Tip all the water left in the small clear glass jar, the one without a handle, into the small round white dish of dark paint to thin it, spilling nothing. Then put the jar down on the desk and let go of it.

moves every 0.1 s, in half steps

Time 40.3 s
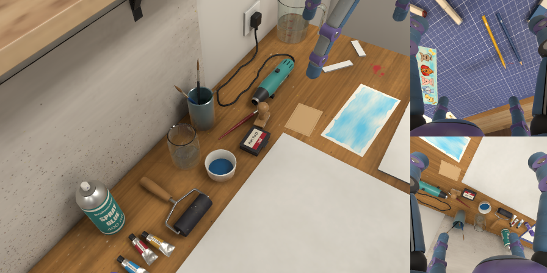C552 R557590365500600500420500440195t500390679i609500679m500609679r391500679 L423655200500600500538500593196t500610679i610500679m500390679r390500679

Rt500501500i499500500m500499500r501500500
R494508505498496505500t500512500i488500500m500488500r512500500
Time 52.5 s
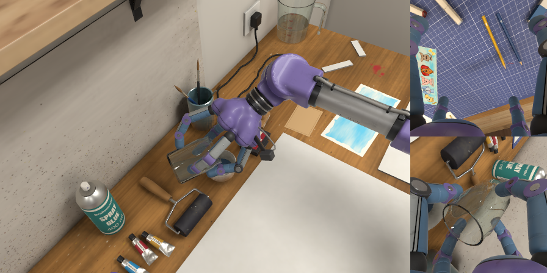C552 R483662358425559470434439544079t500451677i550500678m500549678r452500677 L423655200500600500538500593196t500610679i610500679m500390679r390500679

R505498504492502511500
R505498502492502511500i470503488m505471488r525498491
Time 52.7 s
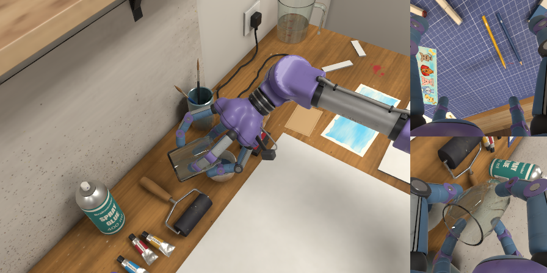C552 R483662358423556469437438546079t500451677i550500678m500549678r452500677 L423655200500600500538500593196t500610679i610500679m500390679r390500679

R505498502492502511500
R505496504493502513500
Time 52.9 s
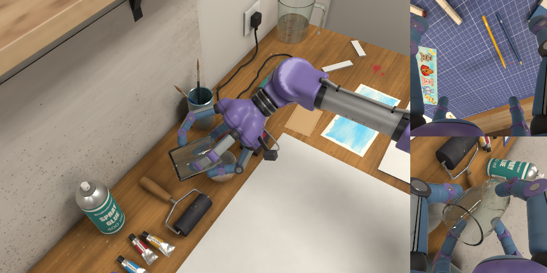C552 R483661359420552469440436548079t500451677i550500678m500549678r452500677 L423655200500600500538500593196t500610679i610500679m500390679r390500679

R506496503493502513500
R506498503492502511500
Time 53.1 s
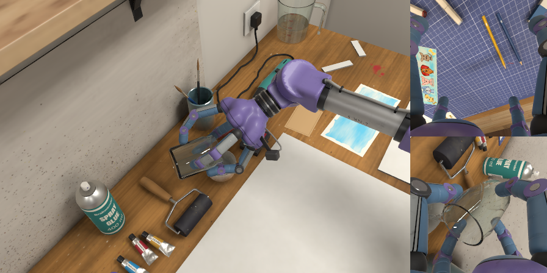C552 R484661359418547468443435550079t500451677i550500678m500549678r452500677 L423655200500600500538500593196t500610679i610500679m500390679r390500679

R506498503492500511500
R506498503493500513500
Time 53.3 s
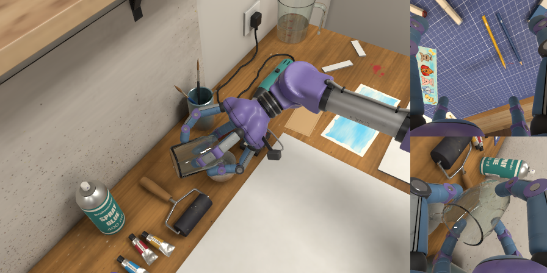C552 R485661359416543467446434552079t500451677i550500678m500549678r452500677 L423655200500600500538500593196t500610679i610500679m500390679r390500679

R506498503495502512500
R505496502495502512500
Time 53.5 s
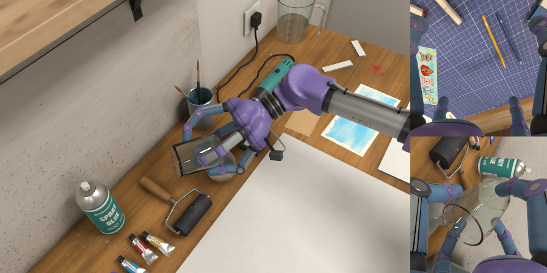C552 R485660360414539467449433554079t500451677i550500678m500549678r452500677 L423655200500600500538500593196t500610679i610500679m500390679r390500679

R505496502491500514500
R509498504490500516500
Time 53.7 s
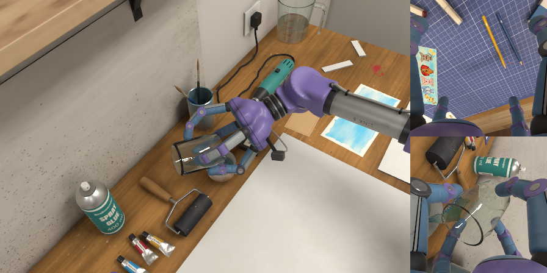C552 R486660360412533465452432556079t500451677i550500678m500549678r452500677 L423655200500600500538500593196t500610679i610500679m500390679r390500679

R509498504490502516500
R511496503491502518500
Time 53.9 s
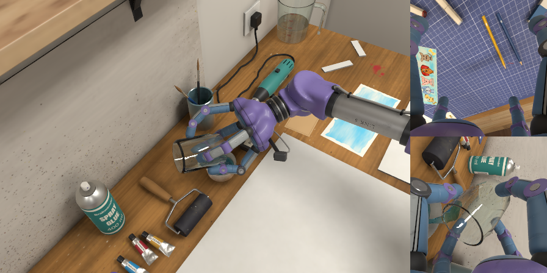C552 R487659360410527465457431559079t500451677i550500678m500549678r452500677 L423655200500600500538500593196t500610679i610500679m500390679r390500679

R511496503491500518500
R511498503491500518500
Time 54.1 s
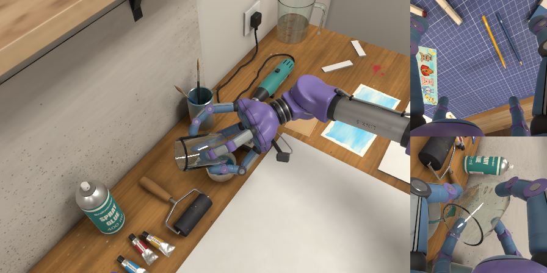C552 R488659361409520464461431561079t500451677i550500678m500549678r452500677 L423655200500600500538500593196t500610679i610500679m500390679r390500679

R509498504491500518500
R509498504493500517500
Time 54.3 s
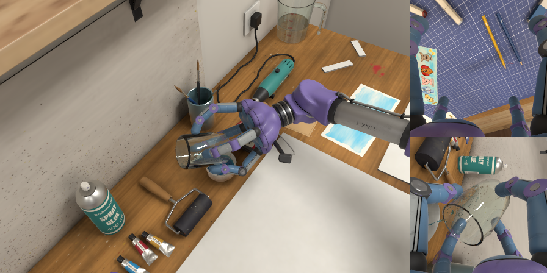C552 R489658361408513464466430563079t500451677i550500678m500549678r452500677 L423655200500600500538500593196t500610679i610500679m500390679r390500679

R504498503497500511500
hold
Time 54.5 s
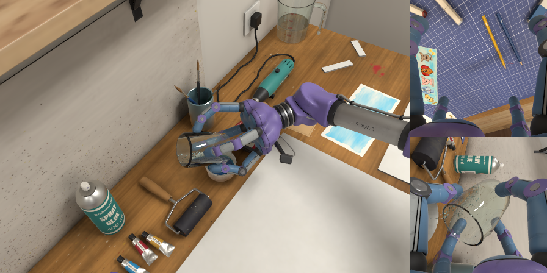C552 R489658361407509464468429563079t500451677i550500678m500549678r452500677 L423655200500600500538500593196t500610679i610500679m500390679r390500679

hold
hold
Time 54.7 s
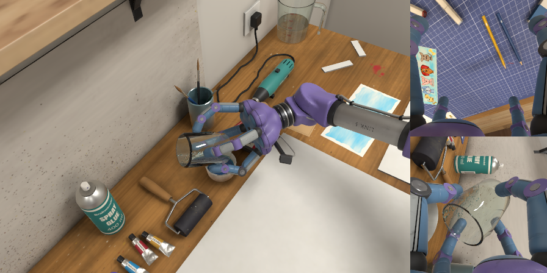C552 R489658361407509464468429563079t500451677i550500678m500549678r452500677 L423655200500600500538500593196t500610679i610500679m500390679r390500679

hold
hold
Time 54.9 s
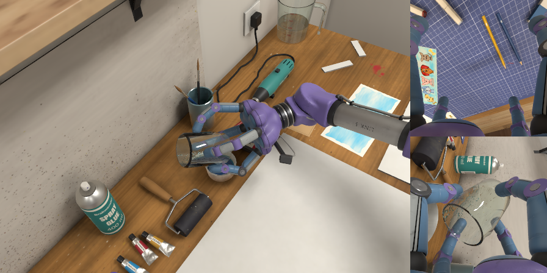C552 R489658361407510464468429563079t500451677i550500678m500549678r452500677 L423655200500600500538500593196t500610679i610500679m500390679r390500679

hold
hold
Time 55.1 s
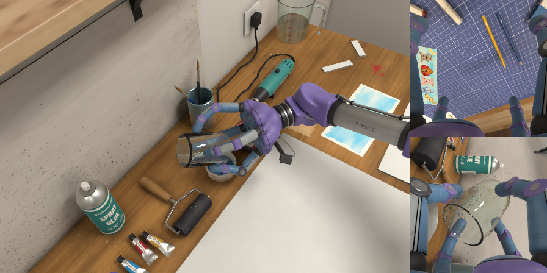C552 R489658361407510464468429563079t500451677i550500678m500549678r452500677 L423655200500600500538500593196t500610679i610500679m500390679r390500679

hold
hold
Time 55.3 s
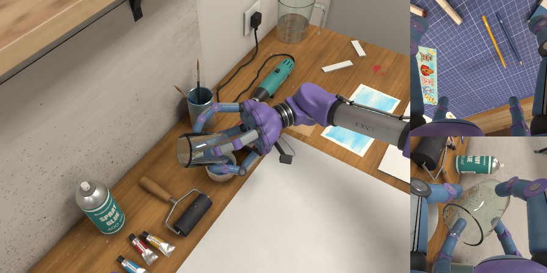C552 R489658361407510464468429563079t500451677i550500678m500549678r452500677 L423655200500600500538500593196t500610679i610500679m500390679r390500679

Rm506471488r524498492
hold
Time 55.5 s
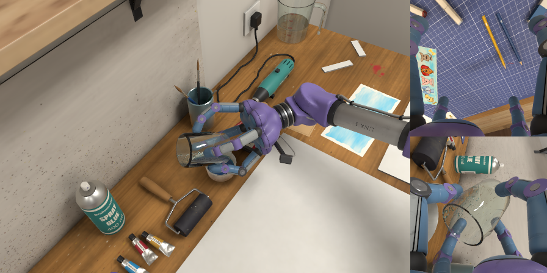C552 R489658361407510464468429563079t500451677i550500678m500549678r452500677 L423655200500600500538500593196t500610679i610500679m500390679r390500679

hold
hold
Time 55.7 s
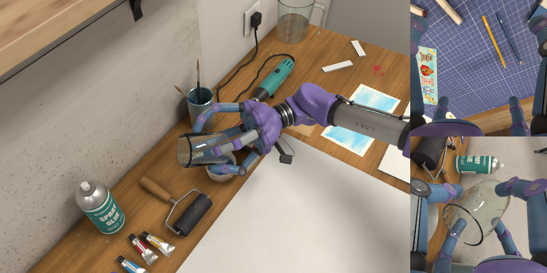C552 R489658361407510464468429563079t500451677i550500678m500549678r452500677 L423655200500600500538500593196t500610679i610500679m500390679r390500679

hold
hold
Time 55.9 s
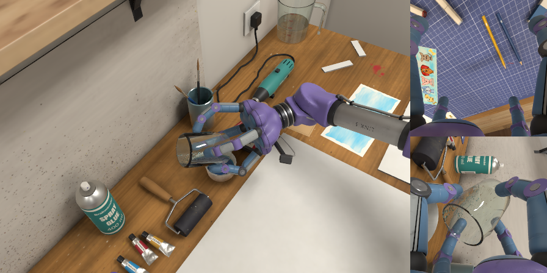C552 R489658361407510464468429563079t500451677i550500678m500549678r452500677 L423655200500600500538500593196t500610679i610500679m500390679r390500679

hold
hold
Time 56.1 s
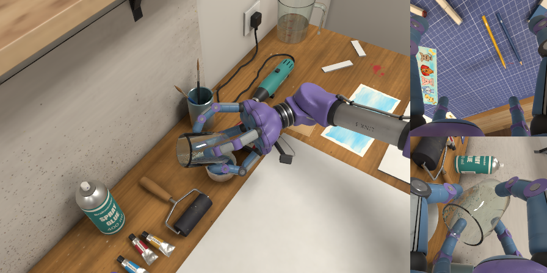C552 R489658361407510464468429563079t500451677i550500678m500549678r452500677 L423655200500600500538500593196t500610679i610500679m500390679r390500679

R495500498504500491500
R488502495509500479500
